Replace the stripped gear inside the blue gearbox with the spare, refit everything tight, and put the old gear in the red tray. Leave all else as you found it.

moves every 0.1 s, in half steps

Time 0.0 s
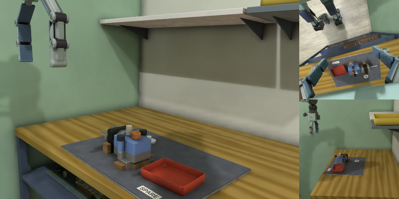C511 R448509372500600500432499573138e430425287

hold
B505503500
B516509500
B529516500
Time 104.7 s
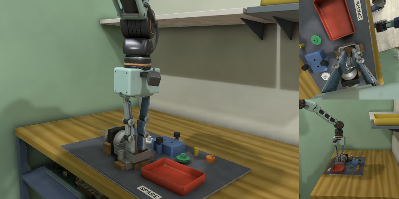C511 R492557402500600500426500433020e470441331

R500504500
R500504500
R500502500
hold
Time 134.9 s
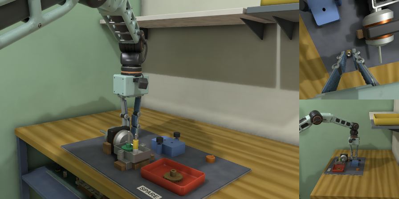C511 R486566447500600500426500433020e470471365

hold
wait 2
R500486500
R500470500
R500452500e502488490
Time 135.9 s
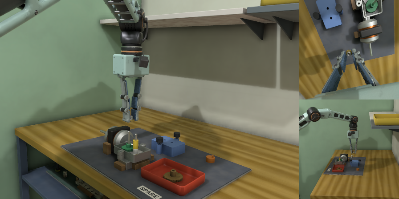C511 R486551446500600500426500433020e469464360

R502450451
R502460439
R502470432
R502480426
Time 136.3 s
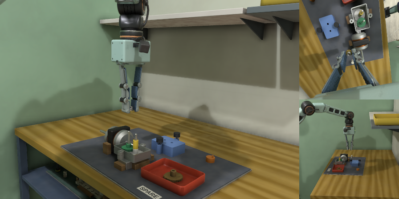C511 R486541434500600501426501433020e469451348

R502488421
R502498421
R501508425
R500516436
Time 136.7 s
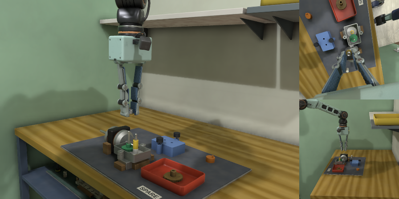C511 R487539415500600501426501433020e466441335

R501522446
R501524465
R501522483
R502514493
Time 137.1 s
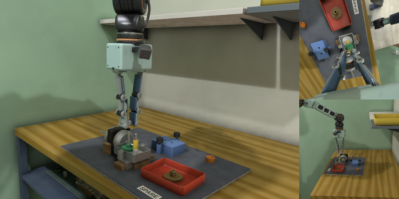C511 R487544407500600500426500433020e465438330

hold
hold
hold
R498504501
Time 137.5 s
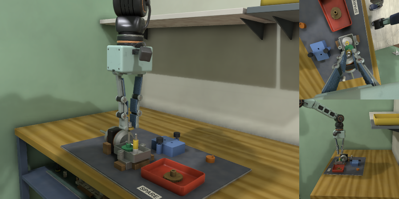C511 R487545407500600500426500433020e466438330

R498512501
R500522500
R500528500
R500530500
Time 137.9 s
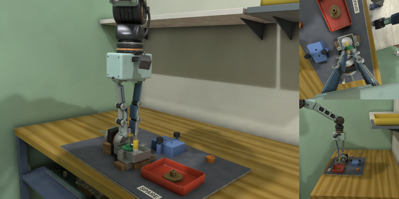C511 R487550407500600500426500433020e467439332

R500530500
R500526500
R500516500
R500506500
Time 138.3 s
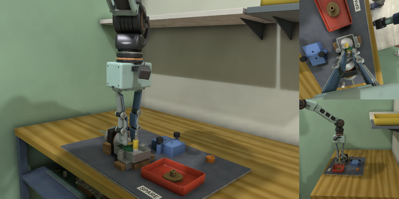C511 R487555407500600500426500433020e468441334

hold
hold
R500500500500500500510
R500500500500500500509
hold
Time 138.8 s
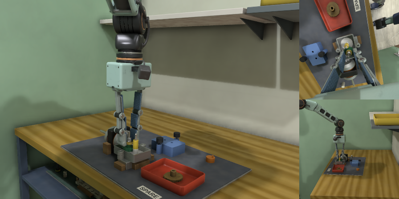C511 R487555407500600500426500433028e468441334

hold
hold
hold
R500488500
R500472500
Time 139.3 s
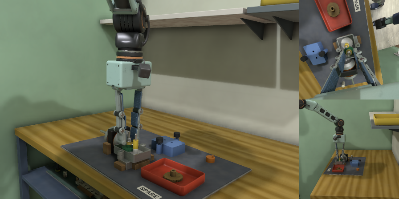C511 R487554407500600500426500433029e468441333

R500452500
R504442502
R521456508
R543476518500500500540
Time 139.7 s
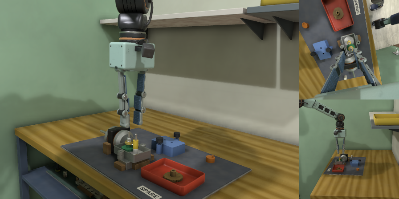C511 R490543408500600500426500433029e466438331

R566500530498500501540
R583516536500500500540
R588528540500500500536
R583532536
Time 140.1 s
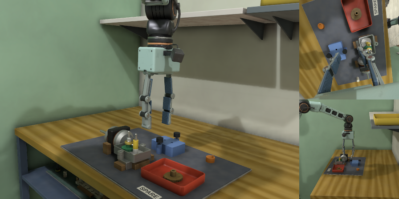C511 R507546416499600499426499433067e475447338

R570534531
R555532523
R534526515
R516520510
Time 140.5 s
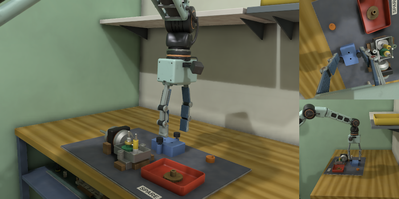C511 R518553421499600499426499433070e482458344

R505510503
hold
R500500500
hold
R500502500
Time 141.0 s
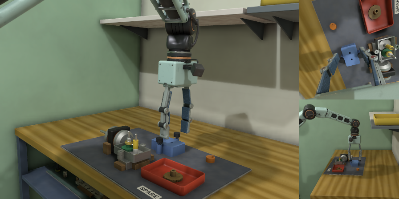C511 R518553421500600500426500433070e483459345

R500514500
R500530500
R500538500
R500538500
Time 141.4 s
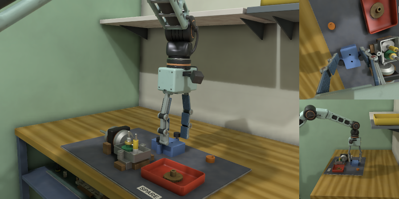C511 R518559421500600500426500433070e484460346

R500528500
R500516500
R500508500
hold
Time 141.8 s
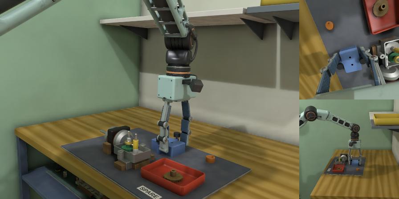C511 R518563421500600500426500433070e484462347

R500502500
R500500500500498500478
R500500500
R500500500500500500500
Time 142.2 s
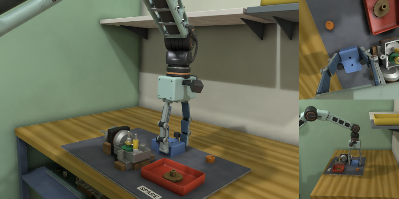C511 R518563421500600500426500432070e484462347

hold
hold
hold
hold
hold
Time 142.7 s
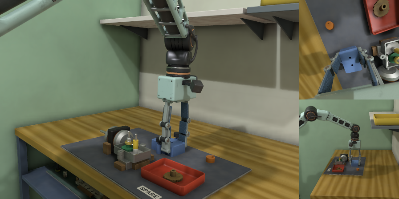C511 R518563421500600500426500433055e484462347

hold
hold
R500500500500500500492
hold
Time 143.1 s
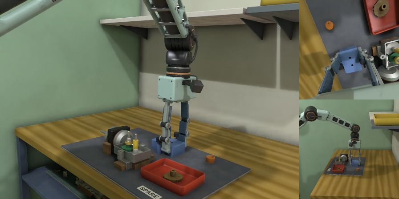C511 R518563421500600500426500433055e484462347

hold
hold
hold
R500488500
R500472500
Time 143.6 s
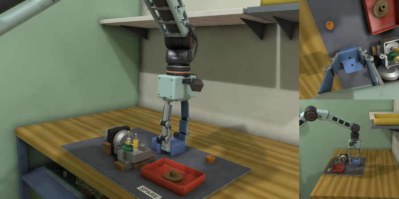C511 R518562421500600500426500433055e484462347

R499450498
R495432494
R481420485
R468420472
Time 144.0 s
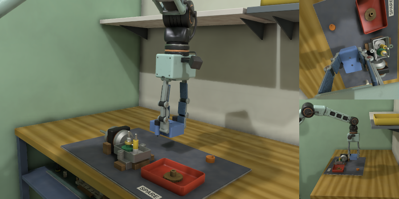C511 R516547419500600500426500433055e481455343

R450432459
R440450447
R433474442
R429490440
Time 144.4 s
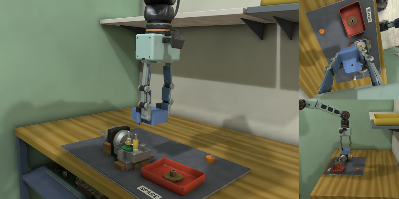C511 R502538407501600500426501433055e471441331

R438508448
R454518460
R476522479
R491520492
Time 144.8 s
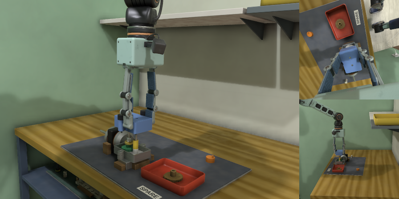C511 R494541400500600500426500433055e465436325

R499512498
R500504500
hold
hold
R500514500
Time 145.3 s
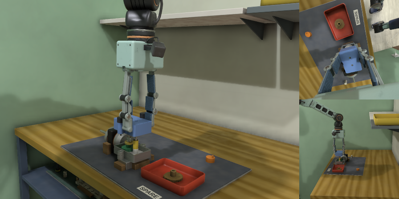C511 R494542400500600500426500433055e465436326

R500528500
R500534500
R500530500
R500522500
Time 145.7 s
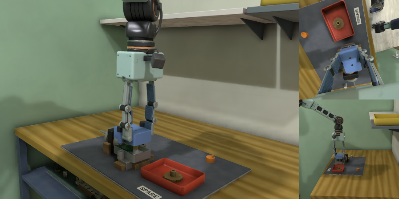C511 R494548400500600500426500433055e467438327

R500514500
hold
R500502500
hold
hold
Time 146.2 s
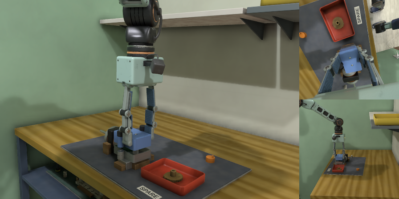C511 R494551400500600500426500433055e468438328

R500506500
R500512500
R500514500
R500510500
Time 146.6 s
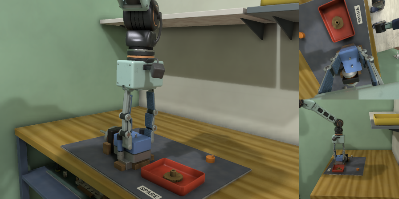C511 R494553400500600500426500433055e468439329

R500506500
R500502500500502500510
R500500500500502500509
hold
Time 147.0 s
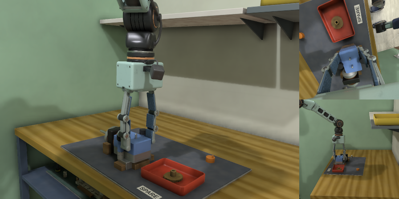C511 R494554400500600500426500433064e469439329

hold
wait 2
R500488500
R500472500
R500452500
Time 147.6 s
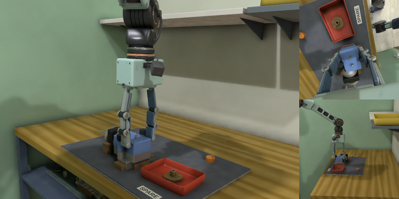C511 R494552400500600500425500433064e468438328

R493444498500496500500
R470460497500484500500
R449484494500472500463
R449500494500466500500
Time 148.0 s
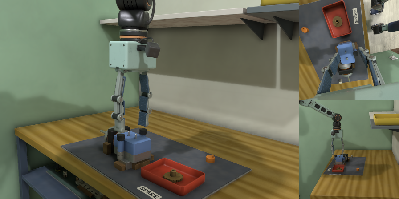C511 R488543399500600500433500425064e463434324

R463504495500460500500
R483506499498436501500
R494506500498414501500
R500506500500404503500
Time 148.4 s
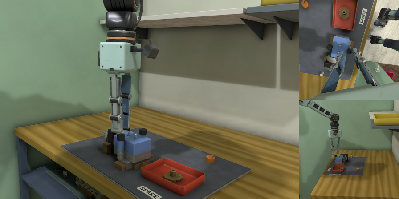C511 R483543398500600500466500406027e463434323

R500504500501402502500e530508489
R501504502500400500500
R500504500500404500500
R500504500500414500500
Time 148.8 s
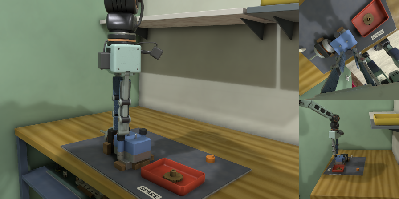C511 R483545398500600500546500411027e469436321

R502504499500432500500
R500502500500462500500
hold
hold
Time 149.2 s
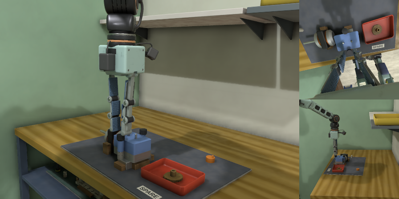C511 R483545398500600500572500430027e472437320

hold
R502510499
R500516497
R499518498
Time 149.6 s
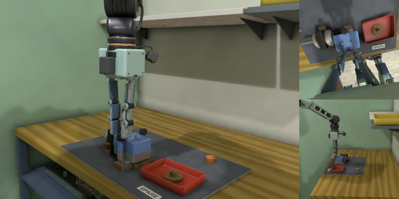C511 R483547398500600500572500430027e472437320

R500512500
R500506500
R500502500
hold
R500500500500500500485
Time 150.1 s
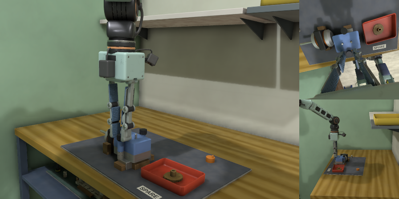C511 R483549398500600500572500430027e473438321

hold
hold
hold
hold
